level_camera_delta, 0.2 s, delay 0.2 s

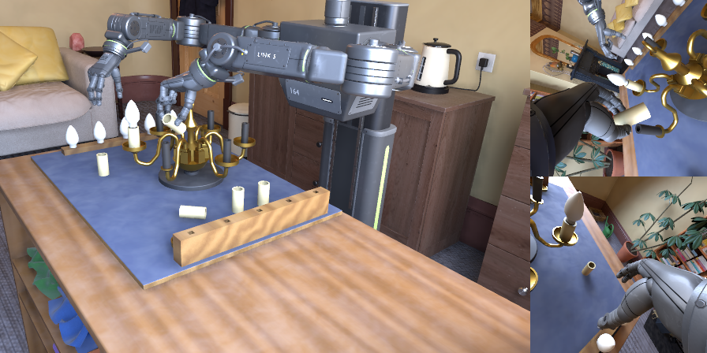R -409 337 1260, 0 100 0, -45 0 -89, 73, tips 13 -4 104, 20 82 105, 5 82 105, -9 34 56, -18 33 50. L -195 314 1022, -30 93 -20, 82 15 -55, 22, tips 13 -21 104, 20 -55 105, 6 -57 105, -9 -36 47, -18 -35 43. Base. Camera 521, 2 40 92, 100 -4 0

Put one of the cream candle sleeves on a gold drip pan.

R500500500500500500499t500500500i500500500m500500500r500500500l500500500 L542492507482523529485t501488497i499505499m500506498r500500500l500500500 B500500500
